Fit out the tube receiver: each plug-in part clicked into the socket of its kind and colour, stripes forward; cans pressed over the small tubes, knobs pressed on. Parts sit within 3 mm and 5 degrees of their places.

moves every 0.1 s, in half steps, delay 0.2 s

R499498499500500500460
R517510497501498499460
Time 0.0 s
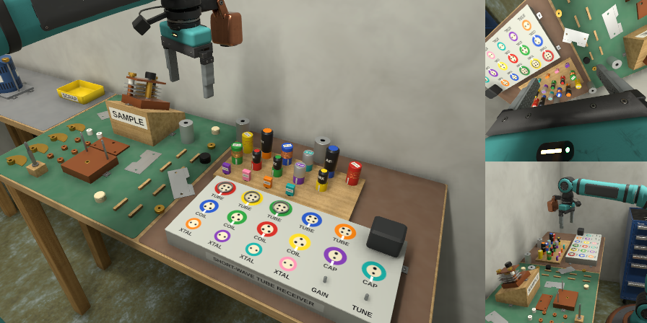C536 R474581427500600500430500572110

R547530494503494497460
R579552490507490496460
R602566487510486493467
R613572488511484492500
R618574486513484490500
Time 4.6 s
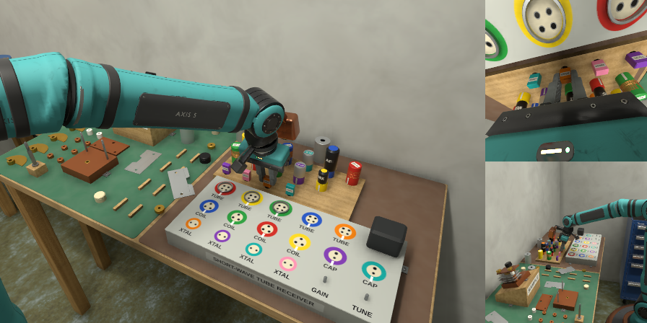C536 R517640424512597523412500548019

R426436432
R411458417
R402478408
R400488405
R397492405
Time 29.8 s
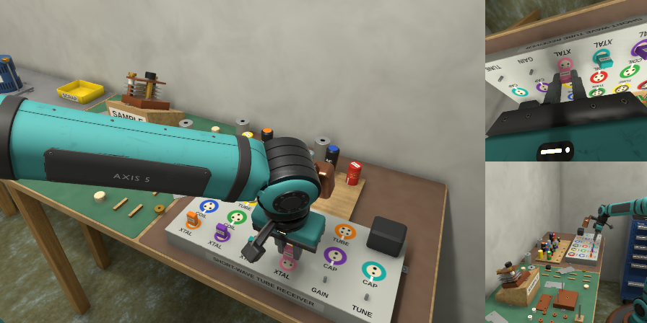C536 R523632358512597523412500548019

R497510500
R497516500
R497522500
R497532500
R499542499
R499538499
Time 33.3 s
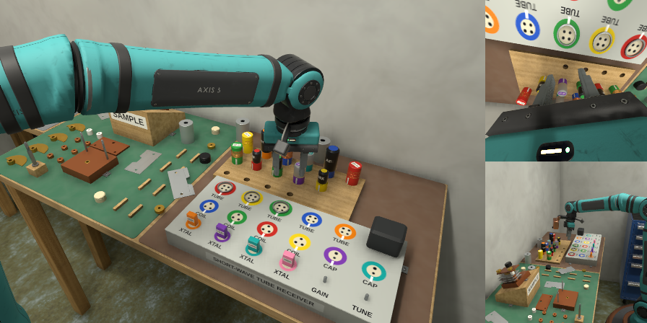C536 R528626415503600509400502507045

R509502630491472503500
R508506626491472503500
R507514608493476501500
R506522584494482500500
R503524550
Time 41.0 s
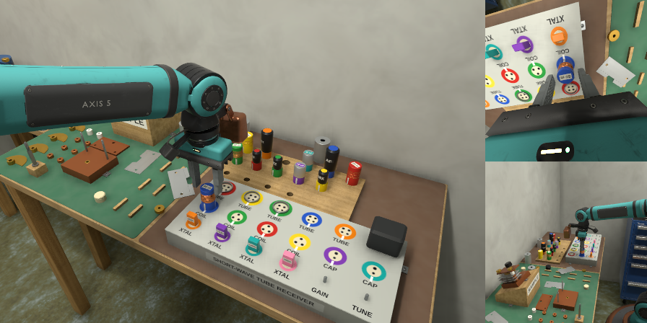C536 R482624400500600500410500544045

R532502622500478500500
R533512624500478500500
R535514625503478500500
R535516625503478500500
R533520624503478500500
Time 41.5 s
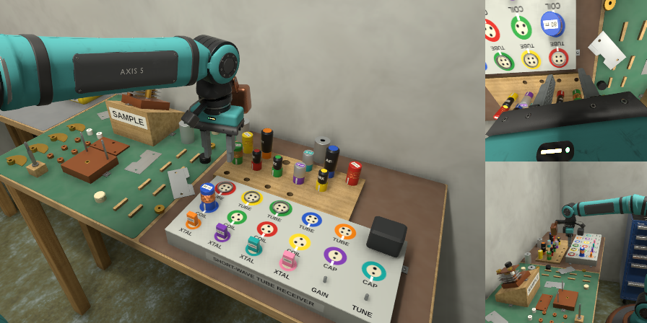C536 R489621423500600499405500530045

R532524619500480500500
R527530602500482500500
R520534578501486499500
R511532545
R505522520
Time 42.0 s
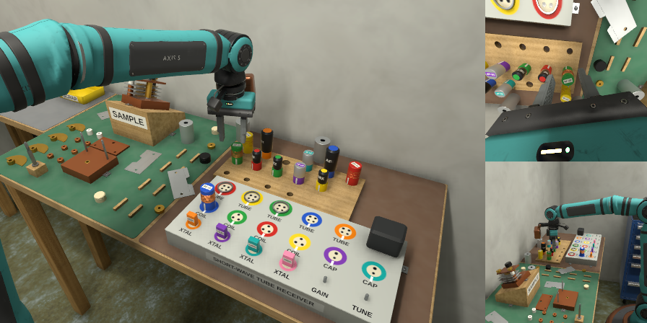C536 R496627449500600499401500515045

R501512504
hold
hold
hold
hold
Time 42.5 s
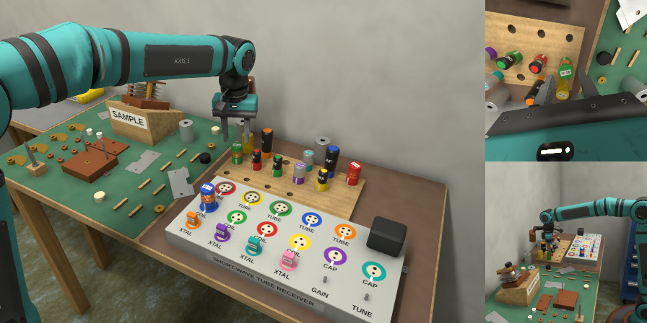C536 R497631451500600500401500514045

hold
hold
R500498497
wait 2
R500522497
R501546499
R501562499
R500558500
R499538499
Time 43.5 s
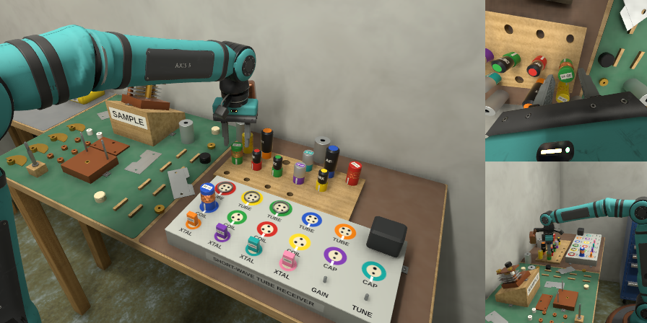C536 R497637451500600500401500514045

R499518499
hold
hold
hold
R499498499500500500460
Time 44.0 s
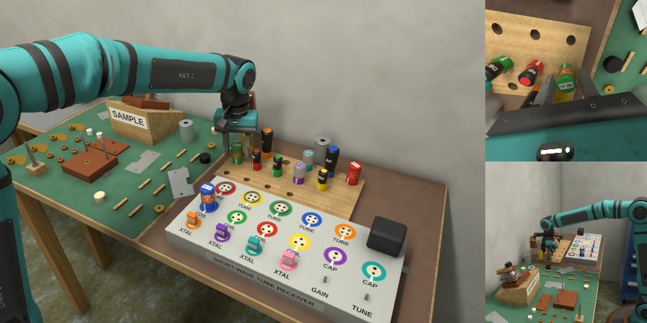C536 R497642451500600500401500514045

R499498499500500500460
R499498499500500500469
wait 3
R500464494500502500500
R500434486500506500500
R499422450500512500500
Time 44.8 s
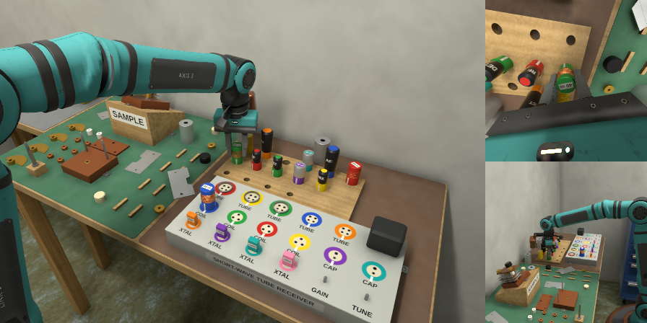C536 R497642451500600500401500514030

R500434411500516500500
R501454380500520500500
R502468367500520500500
R501478363500522500500
R502482361500522500500
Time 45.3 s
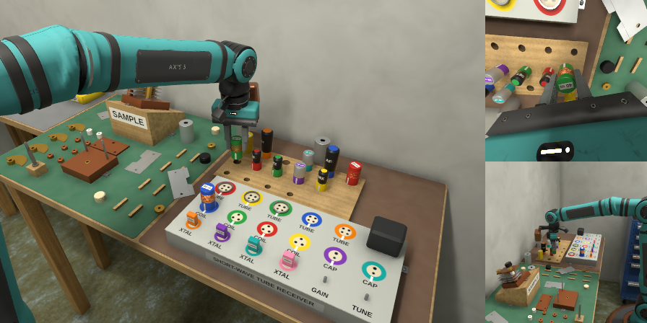C536 R497630437500600500403500523030

R501482360500522500500
R501484360499522499500
R501486360497522500500
R501492366497522500500
R500502383499518499500
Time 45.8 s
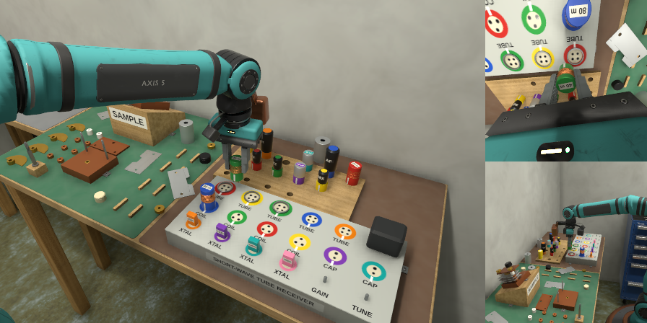C536 R498626409500600501408500538030

R500514408499514499500
R500518442
R500518472
hold
hold
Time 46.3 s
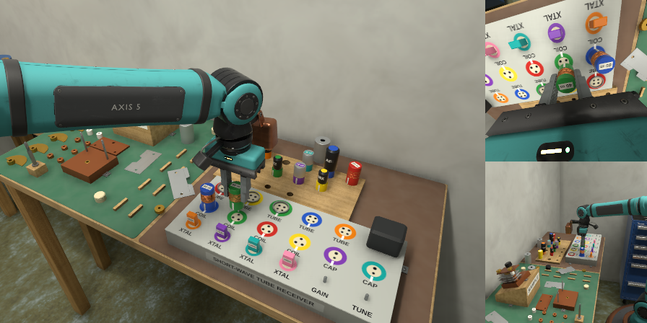C536 R498628389500600500412500548030

R499500499
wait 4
R497498500
hold
hold
R497502500
R496508499
R496516499
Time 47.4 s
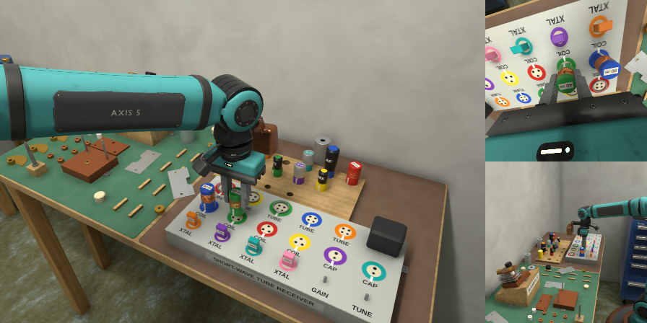C536 R498629389501600500412501548030

R497524497
R499536499
R499546499
R499544499499500501500
R499534499
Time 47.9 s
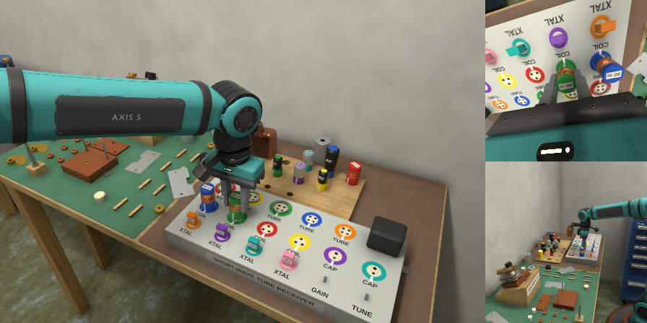C536 R498633389501600500412501548030

R499514499
R499498499
R499494499
hold
hold
hold
